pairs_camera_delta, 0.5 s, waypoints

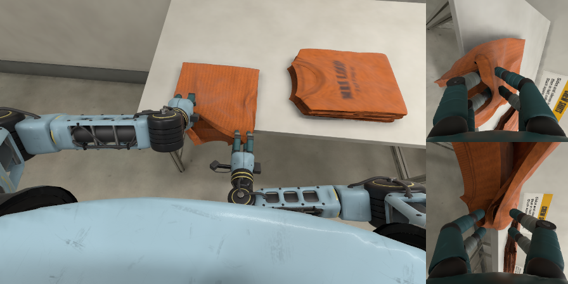R 92 -5 634, 9 -71 70, 4 -70 -72, 39, tips 18 -28 131, 19 28 131, -19 28 130, -19 -28 131. L -78 -106 590, 7 -39 92, 8 -92 -39, 1, tips 19 2 130, 19 -16 130, -19 -10 129, -19 8 129. Base. Head 6 66. Camera 1392, 0 -41 -91

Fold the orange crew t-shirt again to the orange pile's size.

R: position x=-3 y=-1 z=-3 rotation rx=-0.3 ry=+0.0 rz=+0.0 grip=+1 thumb thumb_x=+0 thumb_y=+0 thumb_z=+0 index index_x=+0 index_y=+0 index_z=+0 middle middle_x=+0 middle_y=+0 middle_z=+0 ring ring_x=+0 ring_y=+0 ring_z=+0 | L: position x=+0 y=-3 z=-4 rotation rx=+0.1 ry=+0.0 rz=+0.0 grip=-1 thumb thumb_x=+0 thumb_y=-19 thumb_z=-12 index index_x=+0 index_y=+30 index_z=-16 middle middle_x=+0 middle_y=+25 middle_z=-14 ring ring_x=+0 ring_y=-24 ring_z=-15 | base forward=+0 left=+0 turn_left=+0.0 | head pan=+0.0 tilt=-0.1
